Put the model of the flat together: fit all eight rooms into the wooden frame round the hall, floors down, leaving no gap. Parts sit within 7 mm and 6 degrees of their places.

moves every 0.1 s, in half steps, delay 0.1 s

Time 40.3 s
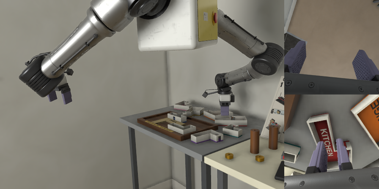C511 R601603591500600500523500597022e622526518 L406560538507599515580503440094e423522452

R500528502
R500536502500502500500
R500532502
R500522500
R500512500
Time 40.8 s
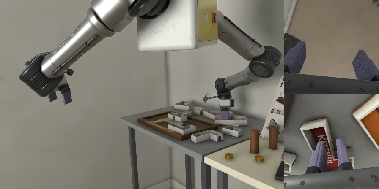C511 R601610592500600500524500597022e620529520 L406560538507599515580503440094e423522452

hold
hold
hold
R500500500500500500478
hold
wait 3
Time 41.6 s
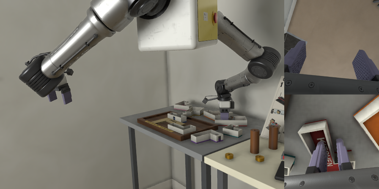C511 R601611592500600500524500597019e620530520 L406560538507599515580503440094e423522452

hold
hold
hold
R500494500
R500486500
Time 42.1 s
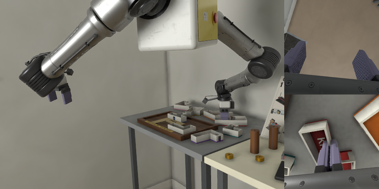C511 R601611592500600500524500597001e620530520 L406560538507599515580503440094e423522452

R498474500e504492492
R494458500e508488488
R476446498500504500500e506488488
R452440496500512500500e500498490
R428444496500520500500e486516494
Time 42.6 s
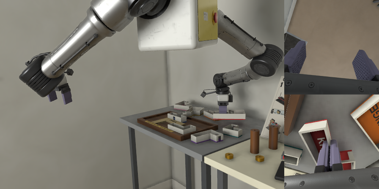C511 R598601591500600500526500597001e621528518 L406560538507599515580503440094e423522452

R412458496500528500500e470536498
R404472496500534500500e456548502
R404482494500536500500e446554502
R410488496500538500500
R412492496500538502500
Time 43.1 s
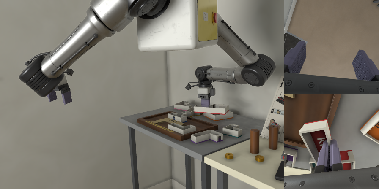C511 R574592590501600501552499585001e613537517 L406560538507599515580503440094e423522452

R412496496500536502500e462534524
R410498496498536500500e484518544
R408500498500534500500e492514558
R406504496500532500500e488514562
R416514494498528500500e486514558
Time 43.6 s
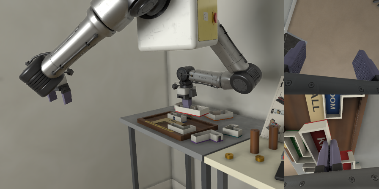C511 R550591589500600501577500563001e604546525 L406560538507599515580503440094e423522452

R436522496500520500500e486510546
R458526498500510500500e492506534
R480522498e500498522
R494514500e504496512
Re504498504
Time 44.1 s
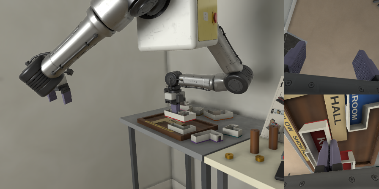C511 R537597588501600500585499553001e601548537 L406560538507599515580503440094e423522452

hold
hold
R500500500
R500504500500502502500
R500512500
R500520502
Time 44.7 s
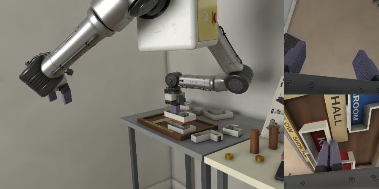C511 R537598588500600500585500553001e601548537 L406560538507599515580503440094e423522452

R500524502
R500524498
R498524494
R498524494
R498522496
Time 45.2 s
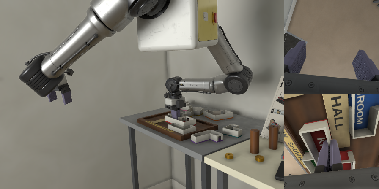C511 R537604588500600500585500553001e600548536 L406560538507599515580503440094e423522452

R500516498
R500512500
R500510500
R500508500
hold
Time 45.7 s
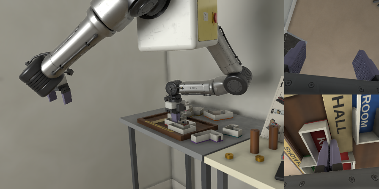C511 R537608587500600500585500553001e599549535 L406560538507599515580503440094e423522452

R500502502
hold
hold
hold
R500502500500500500521
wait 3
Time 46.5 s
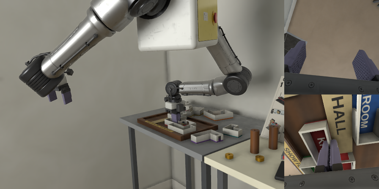C511 R537608587500600500585500553002e599549536 L406560538507599515580503440094e423522452

hold
hold
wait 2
R500496500
R500488500
R504474498
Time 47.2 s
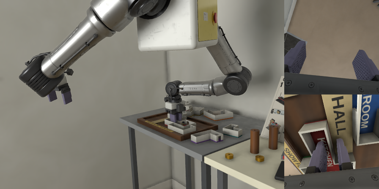C511 R537609587500600500585500553022e599549536 L406560538507599515580503440094e423522452

R510458496500502500500
R528450486500512500500
R554452474500528500500
R574464462500544500500e530474414
R584478458500556500500e520474396
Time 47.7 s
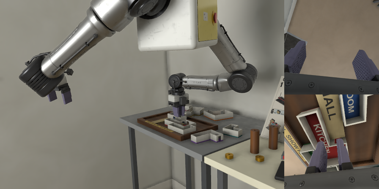C511 R541599585500600500588500547022e605545531 L406560538507599515580503440094e423522452

R582490456500562500500e508474394
R580494458500564500500e498474398
R576498460500564500500
R574500462500564498500
R576502462500564498500
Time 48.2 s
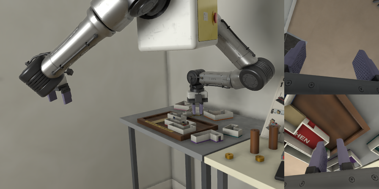C511 R565594573499600500599501489022e606538503 L406560538507599515580503440094e423522452

R578502462500562500500e492468432
R580506458500560500500e522448452
R584514458500556500500e532442462
R574522464500546500500e530450474
R552530472500530500500e518468486
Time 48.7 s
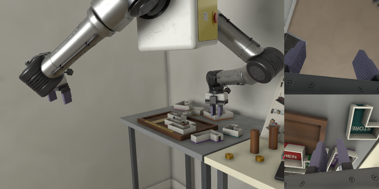C511 R586596563500600500578500437022e608527487 L406560538507599515580503440094e423522452

R532532484500514500500
R516526492
R504516498
R500506500500500498500
R500502500
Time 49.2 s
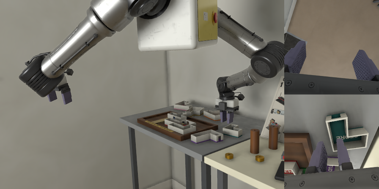C511 R594602559500600500568501427022e609524485 L406560538507599515580503440094e423522452

hold
hold
R500508500
R498516500
R498528502
R498536502
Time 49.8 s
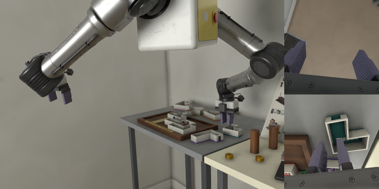C511 R594604558501600500568500426022e609525485 L406560538507599515580503440094e423522452

R500532500
R500522498
R500510500
hold
hold
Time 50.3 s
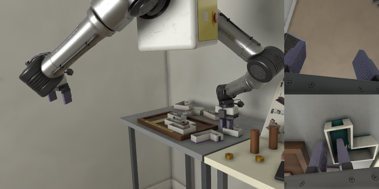C511 R594611559500600500568500427022e607528487 L406560538507599515580503440094e423522452

R500500500
R500500500500500500478
hold
hold
hold
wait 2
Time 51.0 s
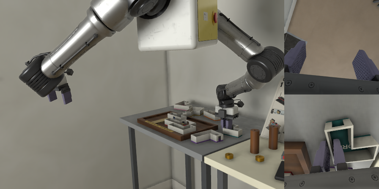C511 R594611559500600500568500427007e607528487 L406560538507599515580503440094e423522452

hold
R500492500
R500482500
R498464502
R494450506500494500500
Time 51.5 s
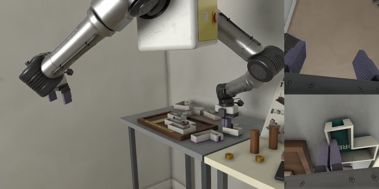C511 R594610559500600500568500427001e607527486 L406560538507599515580503440094e423522452

R484446518500474500500
R476450528498454500500
R472462530498442500500
R472474528500438500500e526496538
R474482526500436502500e506512526
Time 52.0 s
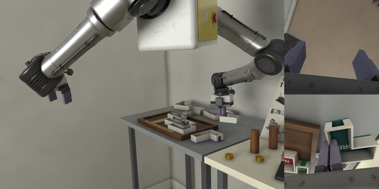C511 R589597564501600500586499449001e616522492 L406560538507599515580503440094e423522452

R474486526500436502500e506512528
R478490524500436500500e508510530
R478492524500436500500e510508534
R476494522500438500500e522498544
R478494522500438500500e534486556
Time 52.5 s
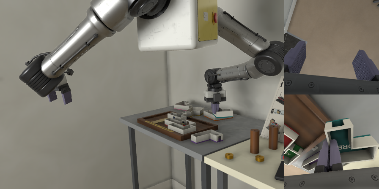C511 R583593570500600500600500507001e618524500 L406560538507599515580503440094e423522452

R482494522500436500500e524492548
R480496522500436500500e512500540
R478498520500438500500e516494548
R480496520500438500500e526484560
R482496522500436500500e524482564
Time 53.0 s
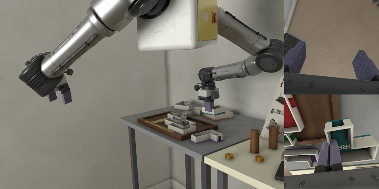C511 R577592575500600500582500557001e624523514 L406560538507599515580503440094e423522452

R480498520500436500500e510496548
R478498522500438502500e506498546
R478500522500436502500e512488560
R480498524500436500500e514480572
R478498524500436500500
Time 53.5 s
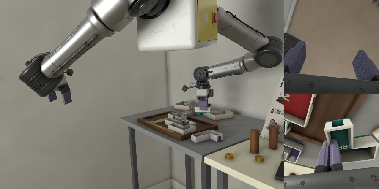C511 R571592582499600500530500595001e628520529 L406560538507599514580503440094e423522452

R474500524500438500500
R474502524500438500500
R474506526500440500500
R476508526500444500500
R476514526500454500500
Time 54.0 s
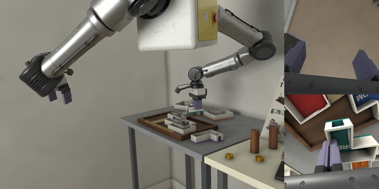C511 R565592588500600500472500596001e630514550 L406560538507599515580503440094e423522452

R480518522500464500500
R486520512500480500500
R494518506
hold
hold
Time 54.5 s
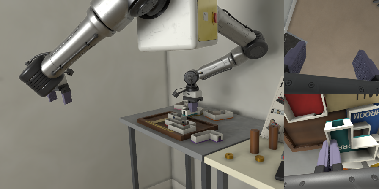C511 R560597593500600500447500585001e626514562 L406560538507599515580503440094e423522452

R500500500
hold
R500502498
R500508498500500502500
R500516498
R500520498
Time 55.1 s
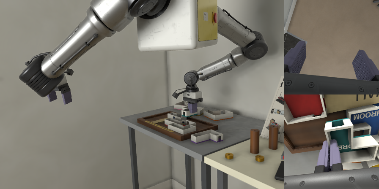C511 R560598593500600500447500585001e626514561 L406560538507599515580503440094e423522452

R500524500
R496524500
R494526498
R498522498
R502518500
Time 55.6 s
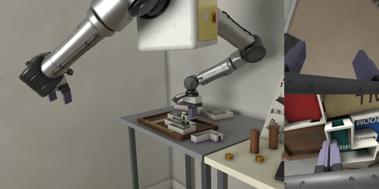C511 R560604593499600500447500585001e624518561 L406560538507599515580503440094e423522452

R502514502
R498512502
R496508502
R496506502
hold
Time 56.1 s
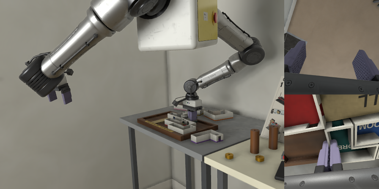C511 R559608593499600500447500585001e622520561 L406560538507599515580503440094e423522452

hold
R500502502500500500521
hold
hold
hold
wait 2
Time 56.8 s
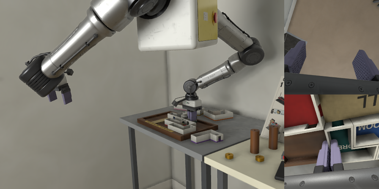C511 R559609593500600500447500585008e622521561 L406560538507599515580503440094e423522452

hold
hold
hold
R500492498
R502480500
R506464504498504502500e514480496
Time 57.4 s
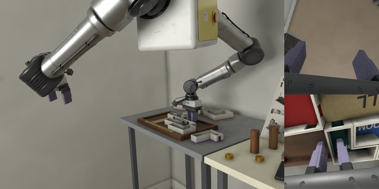C511 R559608593499600500447500585022e622520561 L406560538507599515580503440094e423522452

R512452510498512504500e520474490
R524454518496530508500e524476476
R532466526496550512500e520492456
R534478528496560514500e508522426
R532488526496562516500e498534418
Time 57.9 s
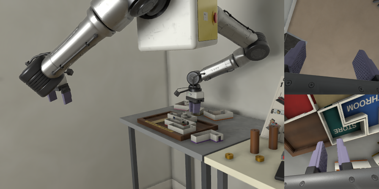C511 R564597597493600498467499594022e627515556 L406560538507599515580503440094e423522452

R530492524498564516500e494530430
R530494526502564516500
R528496526504562516500
R528498526504562516500
R528498526506564514500
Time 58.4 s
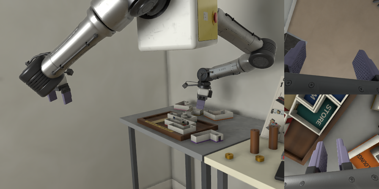C511 R572595604479598506525500597022e626523538 L406560538507599515580503440094e423522452

R528498526510564514500
R530500528512564512500
R532502530512562512500
R536506530512560510500e454544458
R538510530512558508500
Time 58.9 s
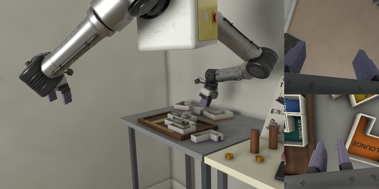C511 R580595611476593528575500566022e619532524 L406560538507599515580503440094e423522452

R534516526512548506500
R528522524510536504500
R520524514504520500500
R508520508
R502510502
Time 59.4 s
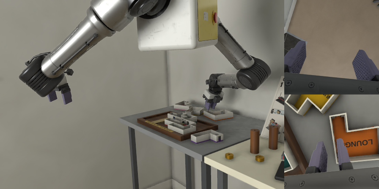C511 R588599618484589543594500533022e608541519 L406560538507599515580503440094e423522452

R500504500
hold
hold
R500506500
R500516500
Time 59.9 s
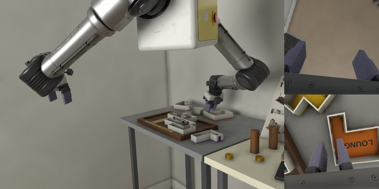C511 R589601618486589543595500532022e608541519 L406560538507599515580503440094e423522452

R498528500
R498536500500502502500
R500532500
R500522498500500500500
R500510500
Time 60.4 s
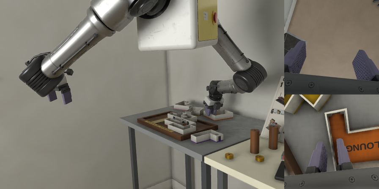C511 R589608618485589543595501531022e606543520 L406560538507599515580503440094e423522452

hold
hold
R500500500500500500478
hold
hold
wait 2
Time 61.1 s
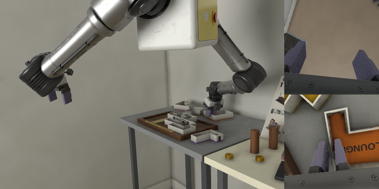C511 R589609618485589543595500532015e605544521 L406560538507599515580503440094e423522452

hold
R500498500
R500490500
R500478500
R500460500
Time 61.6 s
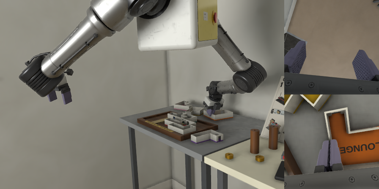C511 R588608618485589543595500532002e606543520 L406560538507599515580503440094e423522452

R498444494500496500500
R490436472500480500500
R482438448500460500500
R478456436500444500500
R476472434500436500500e544446474
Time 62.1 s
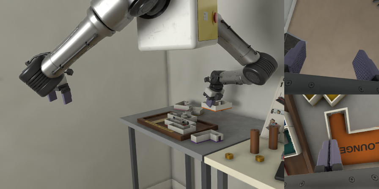C511 R586594612479589541589500545002e614535516 L406560538507599515580503440094e423522452

R476482436500434500500e514476470
R476490438500432500500e492498468
R478494442500432500500e484508474
R480496444500432500500e492502484
R482498444500434500500e500496490
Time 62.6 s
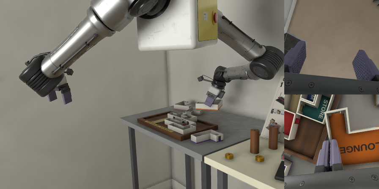C511 R580590594459589519542500591002e617529508 L406560538507599515580503440094e423522452

R484498442500434500500e500496492
R482498442500432500500e494504490
R482500440500432500500e502496496
R482504438500434500500e502496494
R484506436500438500500e498498490
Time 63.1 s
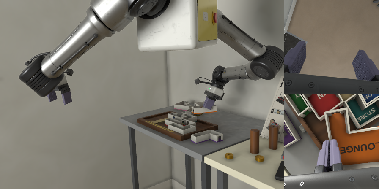C511 R575589578455589491480500598002e617529506 L406560538507599515580503440094e423522452

R484514442500450502500e498498490
R486520450500462500500e502494494
R492522468500478500500
R496520486
hold
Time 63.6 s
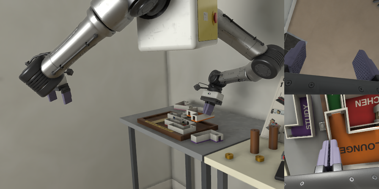C511 R572594565461589476447500585002e617528504 L406560538507599515580503440094e423522452

R500504500
hold
hold
R498506500
R498514500
R500520500
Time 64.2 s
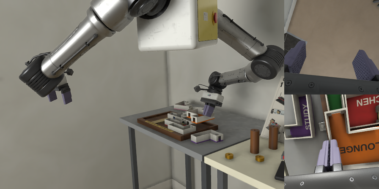C511 R571596565461589476447500585002e616528504 L406560538507599515580503440094e423522452

R500524502
R496526502
R494524502
R496522502
R500518500
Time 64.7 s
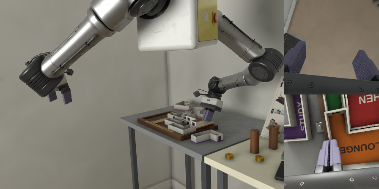C511 R571602565461589476447500585002e615531505 L406560538507599515580503440094e423522452

R502514500
R500510500e492508498
R498508502
R500506502
hold
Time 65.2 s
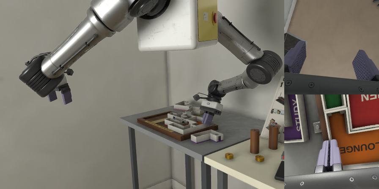C511 R570606565461589476447500585002e613533505 L406560538507599515580503440094e423522452

R500500500
hold
hold
R500500500500500500520
hold
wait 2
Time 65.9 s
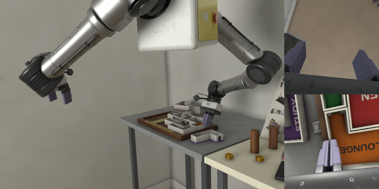C511 R570606565461589476447500585002e613533505 L406560538507599515580503440094e423522452

hold
hold
hold
hold
hold
R500492500
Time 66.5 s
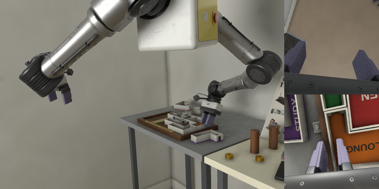C511 R570606565461589476447500585022e613533505 L406560538507599515580503440094e423522452

R500482502
R500464508
R498450518500504500500
R496448544500524500500e500502508
R494456570500544500500e484520512
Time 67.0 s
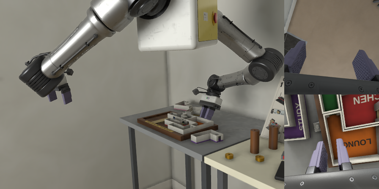C511 R570598568461589477450500587022e615531506 L406560538507599515580503440094e423522452

R492468582500556500500e474532516
R494480582500562500500
R494490578500564500500
R494494572500564500500
R496496570502566500500e452540508
